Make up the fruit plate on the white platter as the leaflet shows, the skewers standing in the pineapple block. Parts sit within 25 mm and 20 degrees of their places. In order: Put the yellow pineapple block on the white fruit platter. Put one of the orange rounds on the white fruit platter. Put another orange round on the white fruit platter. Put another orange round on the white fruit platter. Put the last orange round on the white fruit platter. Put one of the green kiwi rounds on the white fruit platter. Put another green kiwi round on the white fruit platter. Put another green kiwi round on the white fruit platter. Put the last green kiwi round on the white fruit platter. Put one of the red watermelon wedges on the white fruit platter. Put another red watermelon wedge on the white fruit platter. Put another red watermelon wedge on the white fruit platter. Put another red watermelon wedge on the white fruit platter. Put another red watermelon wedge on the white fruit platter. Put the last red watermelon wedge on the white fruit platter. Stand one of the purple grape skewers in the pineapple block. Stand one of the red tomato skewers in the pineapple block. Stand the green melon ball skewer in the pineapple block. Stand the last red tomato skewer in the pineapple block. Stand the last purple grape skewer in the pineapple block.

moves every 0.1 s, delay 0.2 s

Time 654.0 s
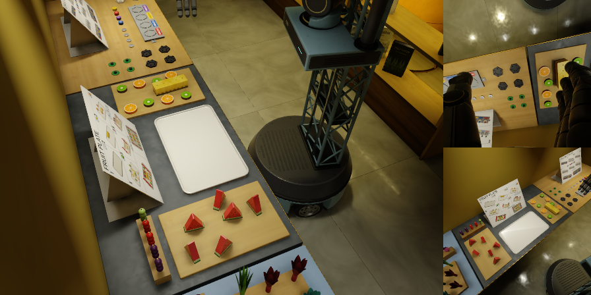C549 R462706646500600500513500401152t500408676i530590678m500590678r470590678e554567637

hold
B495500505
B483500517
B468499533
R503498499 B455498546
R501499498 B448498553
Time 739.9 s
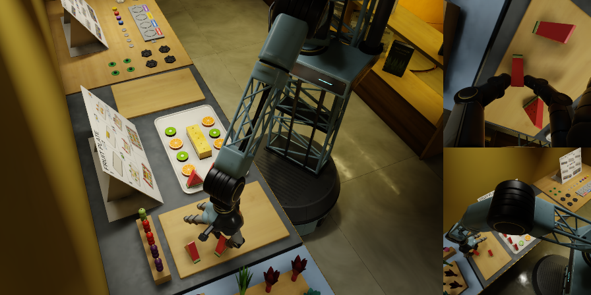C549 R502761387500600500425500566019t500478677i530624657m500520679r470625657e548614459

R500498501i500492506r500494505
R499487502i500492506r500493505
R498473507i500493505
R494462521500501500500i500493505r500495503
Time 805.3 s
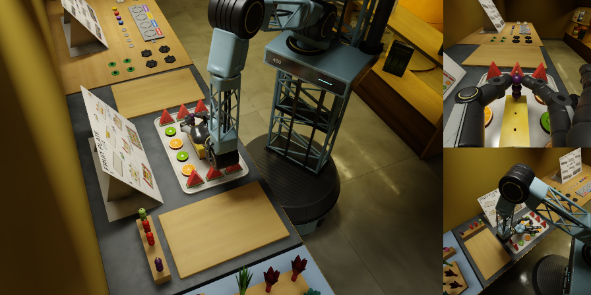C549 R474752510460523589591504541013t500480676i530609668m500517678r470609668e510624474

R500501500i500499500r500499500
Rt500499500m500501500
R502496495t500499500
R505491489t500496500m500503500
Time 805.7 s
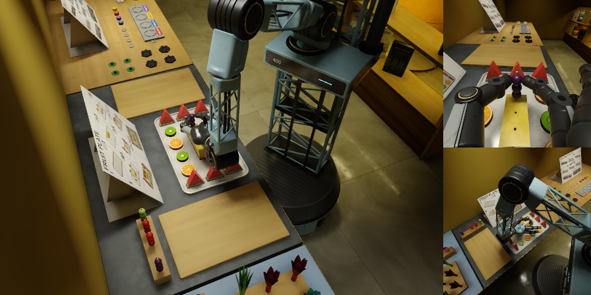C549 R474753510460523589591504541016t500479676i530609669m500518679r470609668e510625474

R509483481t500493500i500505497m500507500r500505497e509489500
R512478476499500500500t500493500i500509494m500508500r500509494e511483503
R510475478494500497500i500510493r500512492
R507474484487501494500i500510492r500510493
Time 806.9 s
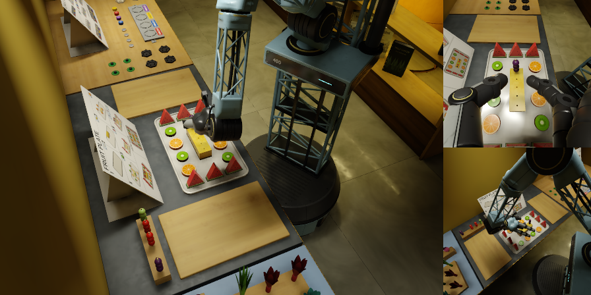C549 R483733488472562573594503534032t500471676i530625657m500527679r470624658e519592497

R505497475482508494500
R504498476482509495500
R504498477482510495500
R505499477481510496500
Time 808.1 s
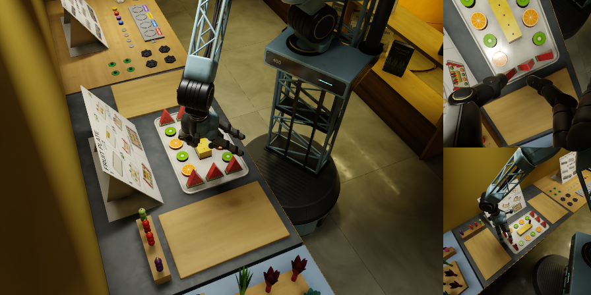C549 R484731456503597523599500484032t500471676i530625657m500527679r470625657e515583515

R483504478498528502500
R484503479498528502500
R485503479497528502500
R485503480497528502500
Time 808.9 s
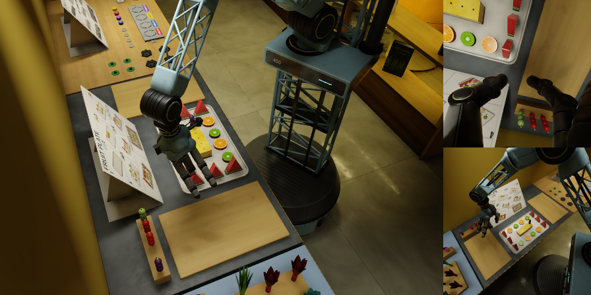C549 R470734436514599509552500415032t500471676i530625657m500527679r470625657e509593506

R487502482499528503500
R486503481499528503500
R487504480500528503500
R487503481500528503500
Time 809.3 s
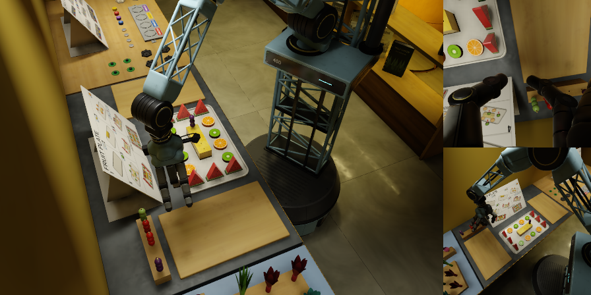C549 R464735428512599502511501401032t500471676i530625657m500527679r470625657e510596500

R486503480500528504500
R486503480500528503500
R486503479501528503500
R485504478501528503500
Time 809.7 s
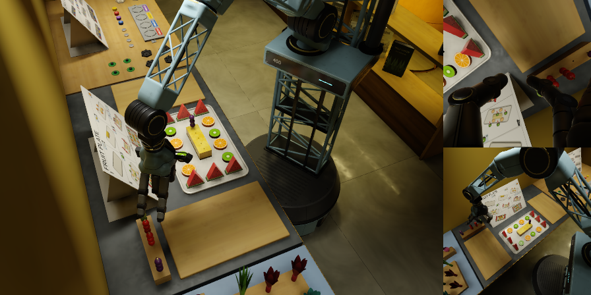C549 R457736419508600498468500405032t500471676i530625657m500527679r470625657e512600493

R485506476501528503500
R485506478502526502500
R490503486501516502500
R497501495
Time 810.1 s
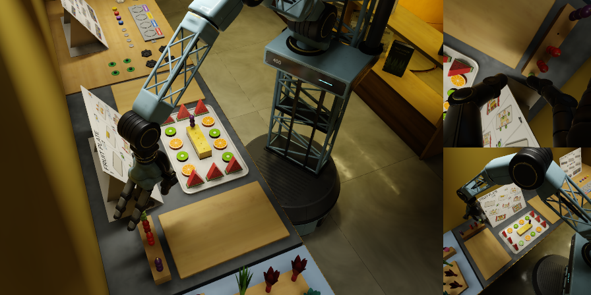C549 R451738409503600497431500428032t500471676i530625657m500527679r470625657e515608483

hold
hold
R492505489501510500500
R484509478502521501500
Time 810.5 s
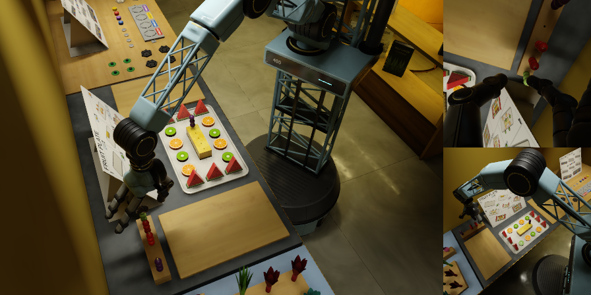C549 R448739406501600498421500438032t500471676i530625657m500527679r470625657e516611479

R485513478502519501500
R490512485501512501500
R495506494500506501500
R499503498
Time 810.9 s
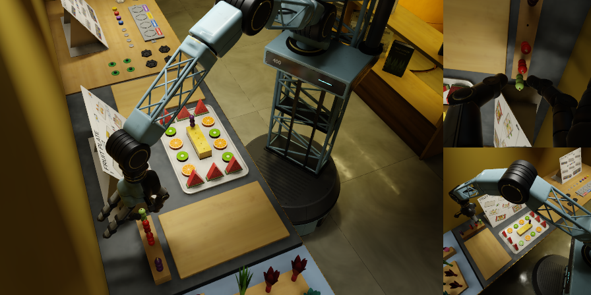C549 R444743399501600500410501456032t500471676i530625657m500527679r470625657e515621473

hold
R500499500
R499501500t500502500m500497500
R500509500t500506500m500493500
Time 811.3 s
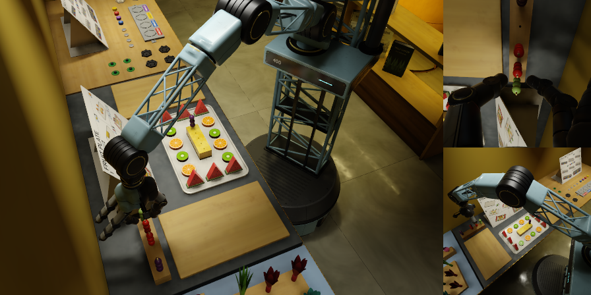C549 R442744397500600501408500461032t500471676i530625657m500527679r470625657e515624471

R500518500
R500520500t500506500m500493500
R500516501t500506500m500493500
R500508501t500506500m500493500
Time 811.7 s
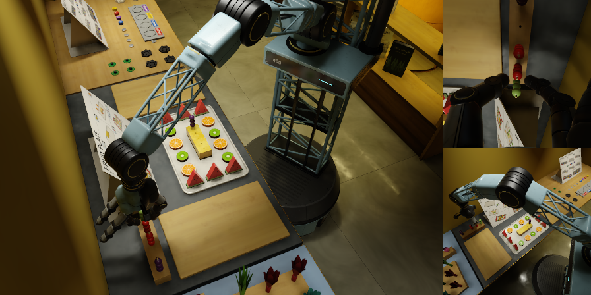C549 R442748397500600500408500461024t500475676i530625657m500522679r470625657e514626470

Rt500502500m500497499
Rt500503499i500499501m500494497r500498502
Rt500503498i500495504m500492496r500494505
Ri500493506r500493506
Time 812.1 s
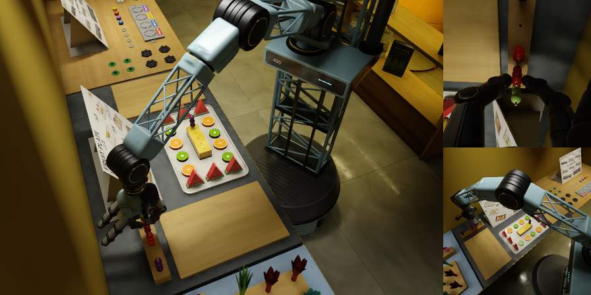C549 R442752397500600500408500461015t500479676i530625657m500518679r470625657e513628469

R500499500i500493506r500493506
R500491500i500492506m500494498r500492506
R500481500
R500473500t500504499i500497502r500496503
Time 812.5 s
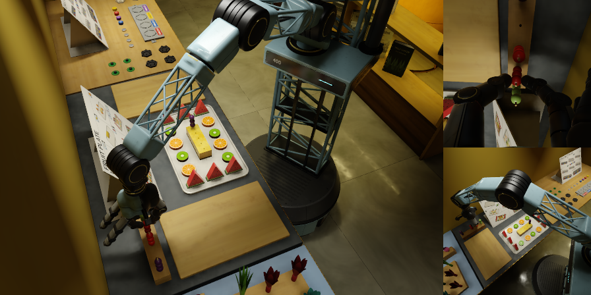C549 R442752397500600500408500461015t500479676i530619662m500517678r470619662e513628469

R501470500i500496502r500496503
R505471502i500495503r500496503
R513473506r500498501
R531482514i500495503
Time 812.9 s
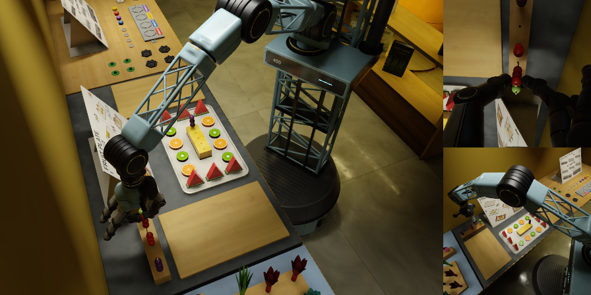C549 R442742397500600500408500461015t500479676i530612667m500517678r470613667e515623471

R546490523
R547495536r500497501
R539497547
R525499557r500496503
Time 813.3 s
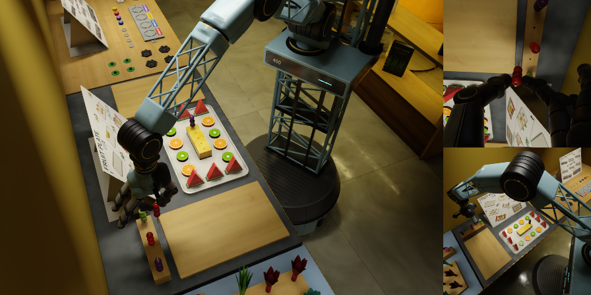C549 R454734403500600500408500461015t500479676i530606670m500517678r470610668e524608476

R514499562
R505499564
R500499565
R499500565r500501499
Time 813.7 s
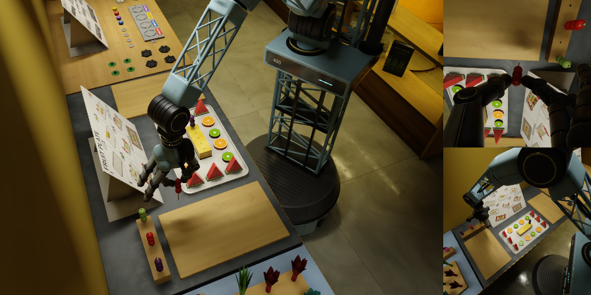C549 R467734426499600500408499461015t500479676i530605671m500517678r470607670e531590488

R499499564
R499499564
R499500564r500499500
R499501564
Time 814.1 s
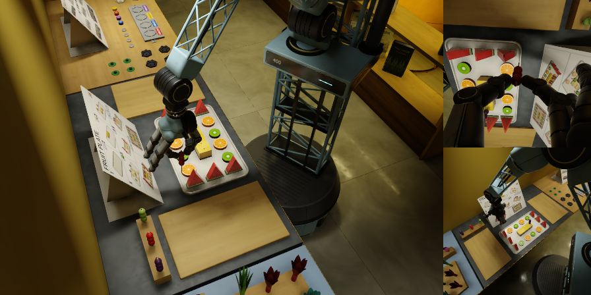C549 R467733454500600500408499461015t500479676i530605671m500517678r470606671e531580502

R499501564
R499503561
R499506556
R499510542
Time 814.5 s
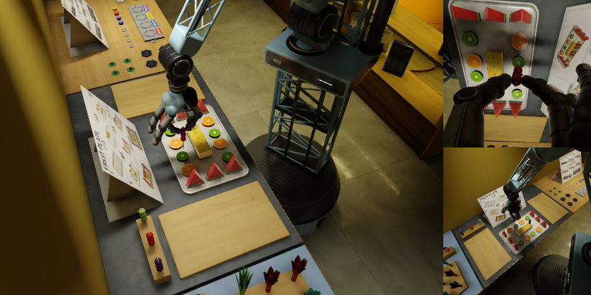C549 R467734482500600500408500461015t500479676i530605671m500517678r470605671e530574516

R500511526
R500507511
R500502504
R500500501500500500500
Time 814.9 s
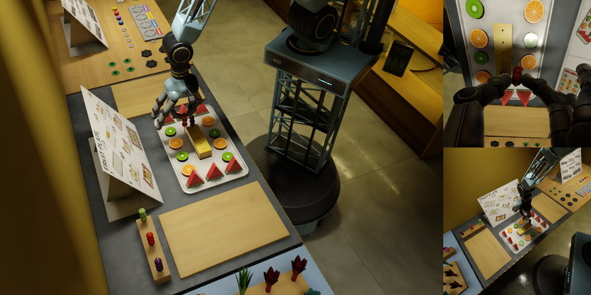C549 R467738501500600500408500461015t500479676i530605671m500517678r470605671e527572524

hold
hold
R509501504502500498500
R518502508504500497500
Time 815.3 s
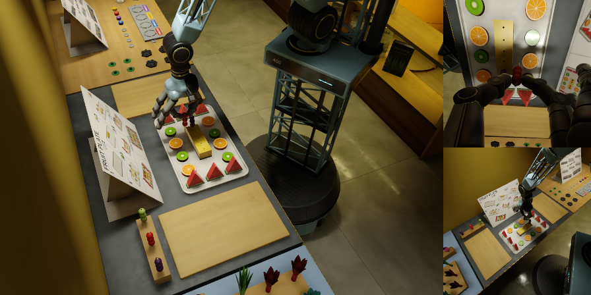C549 R467738502500600500408500461015t500479676i530605671m500517678r470605671e526573525

R520502509504500497500
R516502507503500497500
R509503504
hold
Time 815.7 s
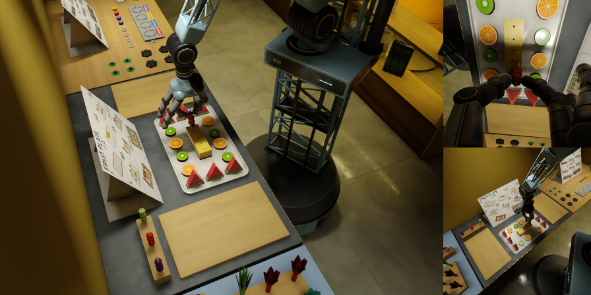C549 R473739504503600504408505461015t500479676i530605671m500517678r470605671e528572523

hold
R500500500
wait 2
R500502501
R501505501
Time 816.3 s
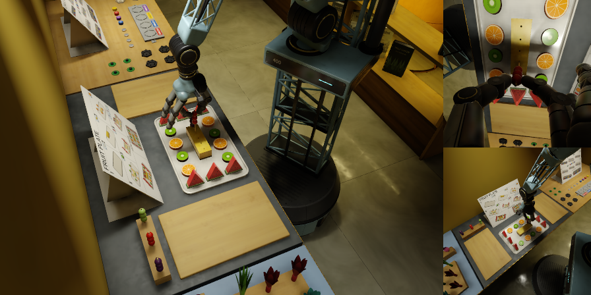C549 R475740505505600505408507461015t500479676i530605671m500517678r470605671e528572523

R501506501
R500506500
R500505500
R500505500
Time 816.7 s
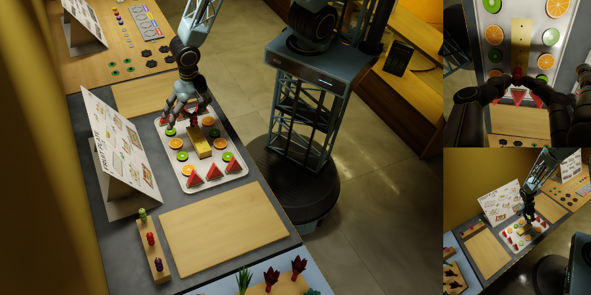C549 R475742506505600505408507461015t500479676i530605671m500517678r470605671e527573522

R500504500
R500503500
R500502500
hold
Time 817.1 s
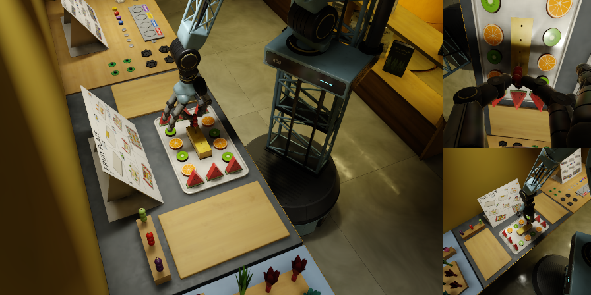C549 R475744506505600505408507461015t500479676i530605671m500517678r470605671e526574521

hold
hold
R500504500
R500509500
R500512500
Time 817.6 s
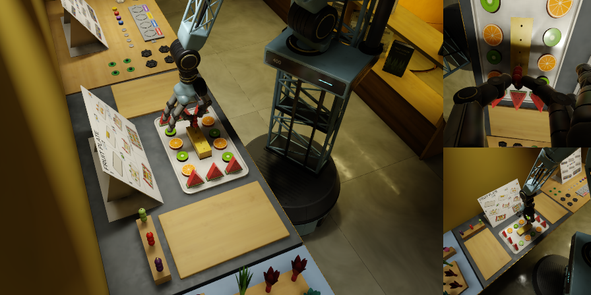C549 R475744506505600505408507461015t500479676i530605671m500517678r470605671e525574521

R500511500
R500509500
R500508500
hold
